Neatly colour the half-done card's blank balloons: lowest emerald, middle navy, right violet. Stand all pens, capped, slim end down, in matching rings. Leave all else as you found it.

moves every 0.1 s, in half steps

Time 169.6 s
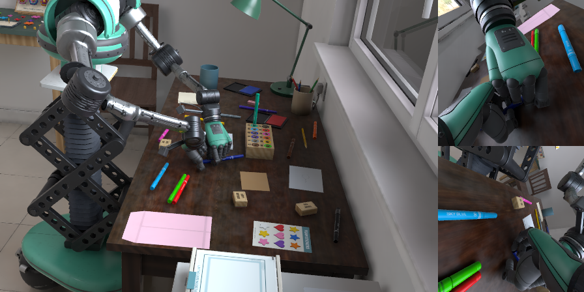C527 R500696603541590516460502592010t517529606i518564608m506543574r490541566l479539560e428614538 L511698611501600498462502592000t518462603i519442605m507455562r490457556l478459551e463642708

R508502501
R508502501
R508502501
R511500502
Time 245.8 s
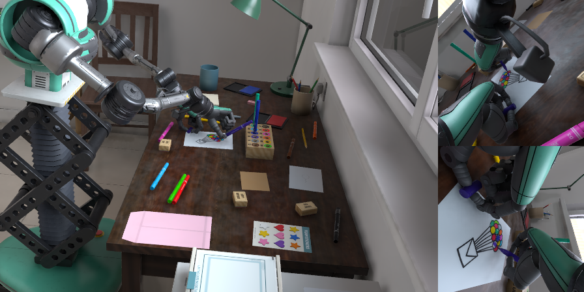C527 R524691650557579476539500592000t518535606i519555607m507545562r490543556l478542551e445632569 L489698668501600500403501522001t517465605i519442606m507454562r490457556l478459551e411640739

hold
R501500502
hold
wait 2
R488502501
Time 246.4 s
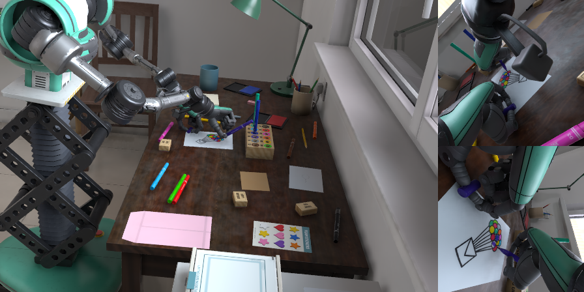C527 R524691650557579475539501592000t518535606i519555607m507545562r490543556l478542551e445632569 L489698668501600500403501522001t517465605i519442606m507454562r490457556l478459551e411640739

R478502503
R482506503
R494508502
R505508497
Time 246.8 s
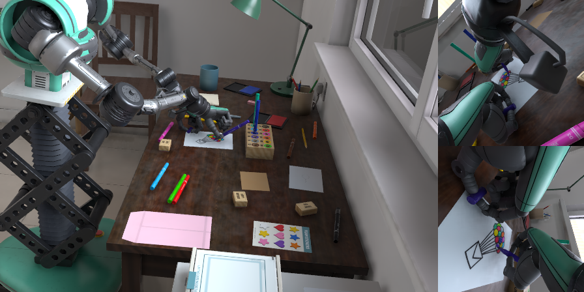C527 R521691650557579476539500592000t518535606i519555607m507545562r490543556l478542551e444633568 L489698668501600500403501522001t517465605i519442606m507454562r490457556l478459551e411640739

R509504496
R512502496
R510500497
R506496498
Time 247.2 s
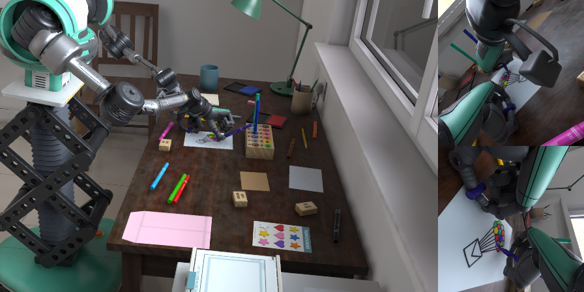C527 R523692650557579476539501592000t518535606i519555607m507545562r490543556l478542551e445633569 L489698668501600500403501522001t517465605i519442606m507454562r490457556l478459551e411640739

R502492499
R496492501
R491496501 Lt502493498
R491504501
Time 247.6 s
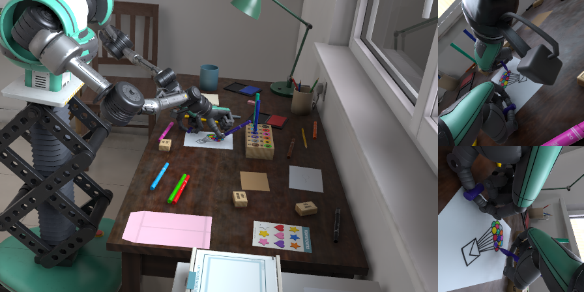C527 R522691650557579475539501592000t518535606i519555607m507545562r490543556l478542551e445632568 L489698668501600500403501522001t517465605i519442606m507454562r490457556l478459551e411640739

R497510500
R503508498
R506504498
R506496498 L498510501
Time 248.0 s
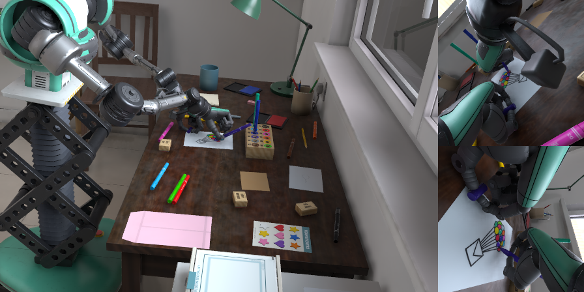C527 R522692650557579476539500592000t518535606i519555607m507545562r490543556l478542551e444633568 L489698668501600500403501522001t517465605i519442606m507454562r490457556l478459551e411640739

R506492501
R511492509
R517496520
R514498517
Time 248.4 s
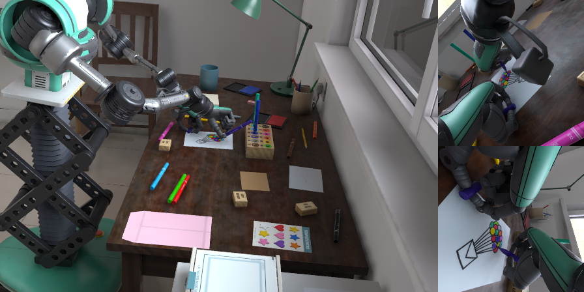C527 R524691651557579475539501592000t518535606i519555607m507545562r490543556l478542551e445632570 L489698668501600500403501522001t517465605i519442606m507454562r490457556l478459551e411640738

hold
hold
L498508501
hold
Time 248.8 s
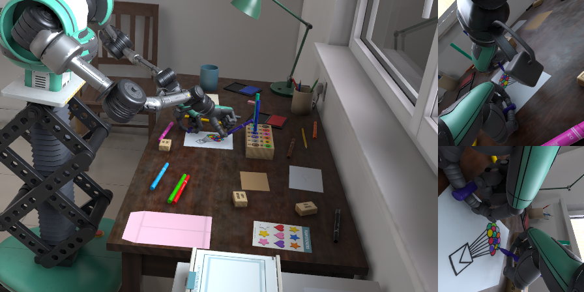C527 R525691652557579475539501592000t518535606i519555607m507545562r490543556l478542551e446632571 L489698668501600500403501523001t517465605i519442606m507454562r490457556l478459551e411640739

R501500502
hold
hold
R493500500
R486500500
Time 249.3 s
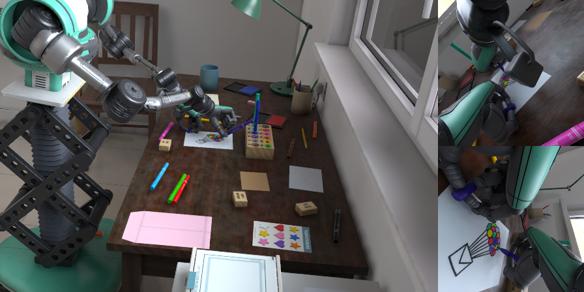C527 R525691652557579475539501592000t518535606i519555607m507545562r490543556l478542551e446632571 L489698668501600500403501523001t517465605i519442606m507454562r490457556l478459551e411640739

R486506500
R494508499
R502508499
R504502499
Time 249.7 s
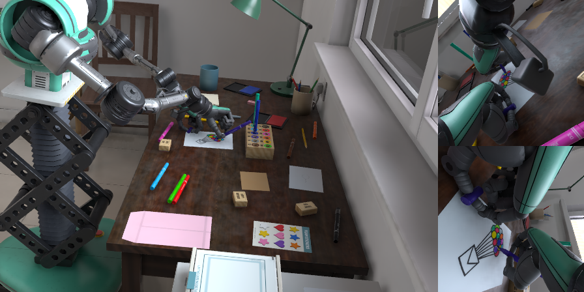C527 R523692652557579476539500592000t518535606i519555607m507545562r490543556l478542551e445633571 L489698668501600500403501523001t517465605i519442606m507454562r490457556l478459551e411640739

R503496500
R502492499
R497494500e504492495
R493498500
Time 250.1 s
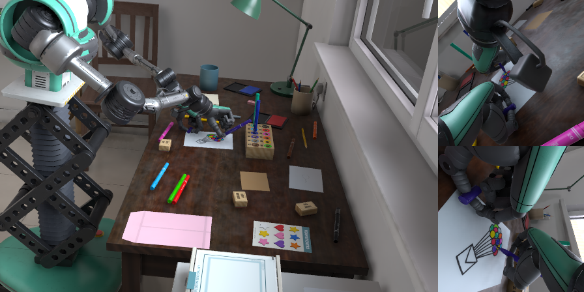C527 R523691652557579475539501592000t518535606i519555607m507545562r490543556l478542551e445632570 L489698668501600500403501523001t517465605i519442606m507454562r490457556l478459551e411640739

R491504501
R497510500
R505508497 L498510501
R510502497
